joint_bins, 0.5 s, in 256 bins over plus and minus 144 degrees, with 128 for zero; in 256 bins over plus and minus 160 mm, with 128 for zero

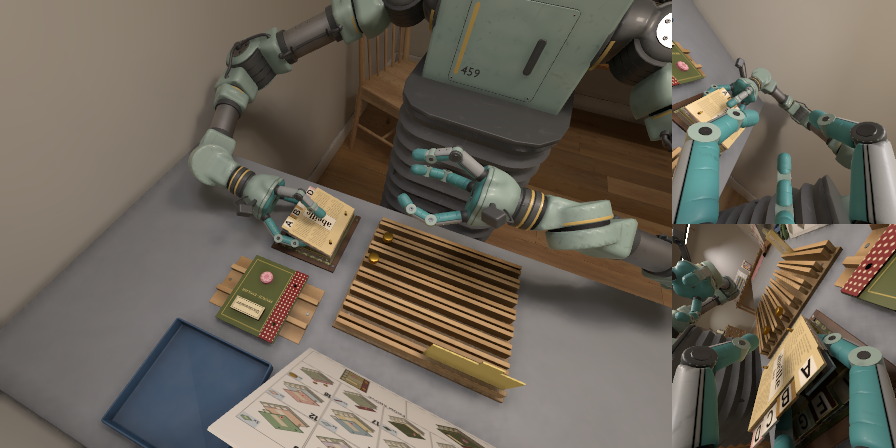R joints 41 57 -55 86 -62 82 -119, 443 -208 54, -7 95 -30, 3 -29 -96, 65, tips 0 -41 147, 35 21 146, -35 20 147. L joints 48 42 -62 128 -85 24 -41, 384 -47 216, 6 -100 -2, 0 -2 100, 65, tips 0 40 147, 35 -20 147, -35 -20 147. Torso joints 318. Base. Camera 770 4 588, -53 -26 -81, -47 88 2

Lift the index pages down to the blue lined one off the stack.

128 127 128 130 128 126 130 117 128 128 128 129 128 129 128 128 127 128 128 128 128 128 128 128 117 128 128 128 128 128 128 128 128 128 128 128 128 128
